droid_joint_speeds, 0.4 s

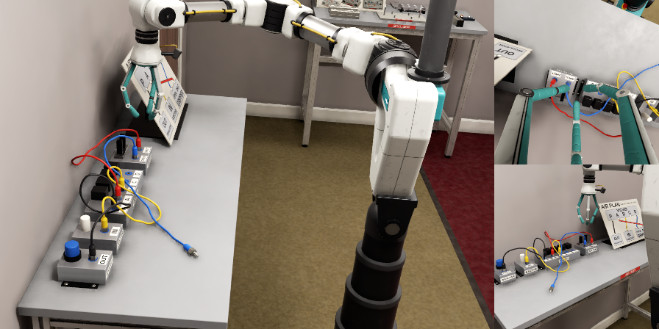R joints 100 44 -93 87 97 -92 -38, 658 -272 199, 1 4 -100, 16 99 4, 34, tips 0 -23 199, 19 11 200, -21 12 200. Torso joints 384. Base. Camera 284 1252 894, 5 -88 -47, -99 -9 7

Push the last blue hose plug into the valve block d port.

[-0.03, -0.04, 0.07, 0.44, 0.34, 0.05, 1.19, 0.81, 0.000, 0.000, 0.000, 0.000, 0.000, 0.000, 0.000, 0.000, 0.000, 0.002, 0.000, 0.000, 0.000]
